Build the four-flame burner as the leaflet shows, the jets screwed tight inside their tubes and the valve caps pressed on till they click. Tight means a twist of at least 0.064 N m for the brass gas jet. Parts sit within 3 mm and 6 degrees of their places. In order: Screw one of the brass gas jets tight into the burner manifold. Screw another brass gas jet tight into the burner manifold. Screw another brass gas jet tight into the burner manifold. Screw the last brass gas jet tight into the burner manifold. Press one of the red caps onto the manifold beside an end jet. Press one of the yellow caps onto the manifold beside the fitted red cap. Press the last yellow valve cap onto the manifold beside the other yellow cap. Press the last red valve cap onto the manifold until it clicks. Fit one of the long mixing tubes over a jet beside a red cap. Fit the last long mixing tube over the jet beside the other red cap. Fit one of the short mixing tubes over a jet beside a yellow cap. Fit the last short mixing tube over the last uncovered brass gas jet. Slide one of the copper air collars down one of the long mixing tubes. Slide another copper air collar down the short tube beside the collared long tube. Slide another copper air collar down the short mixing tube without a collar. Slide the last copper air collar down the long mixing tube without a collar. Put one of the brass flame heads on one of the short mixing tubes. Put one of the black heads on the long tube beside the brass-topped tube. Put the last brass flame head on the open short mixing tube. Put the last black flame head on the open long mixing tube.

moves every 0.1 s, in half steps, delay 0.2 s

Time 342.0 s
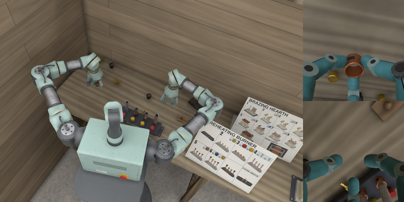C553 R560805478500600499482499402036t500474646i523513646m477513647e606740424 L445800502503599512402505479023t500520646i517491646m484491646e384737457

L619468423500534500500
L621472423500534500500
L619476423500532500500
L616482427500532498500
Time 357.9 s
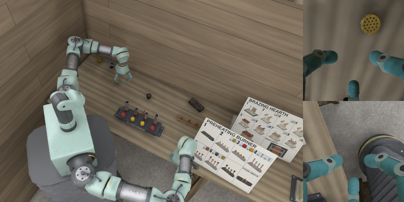C553 R568805373500600500406499466036t500474646i523513646m477513647e545740306 L480815529500600499473501596053t500534647i530483647m470483647e410744524

L479526519501502498500
hold
hold
hold
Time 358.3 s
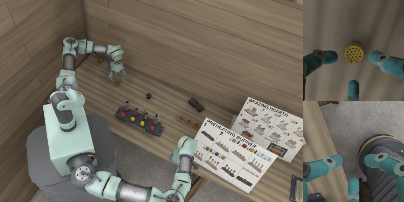C553 R568805373500600500406499466036t500474646i523513646m477513647e545740306 L471821538500600500474500597053t500534647i530483647m470483647e404746523

hold
hold
L498496496
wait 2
L500496497
hold
L500496497
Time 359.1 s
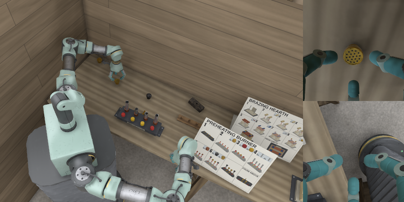C553 R568805373499600500406499466036t500474646i523513646m477513647e545740306 L471822538500600500475500597053t500534647i530483647m470483647e403746523

hold
L500498497
L501508496t500496499i495503499m505503499
L501520496502500501500t500498500i498501500m502501500
L502534494t500496499i495503499m505503499
L501544496t500501500i501500500m500499500
L501542496t500500501e525504505
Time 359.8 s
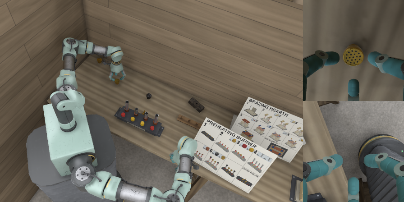C553 R568805373499600500406499466036t500474646i523513646m477513647e545740306 L471824538500600500474500597047t500532646i527484646m473484646e404746523

L498536496500500500500t500501501i502499501m498499501e520502504
L500520497
hold
hold
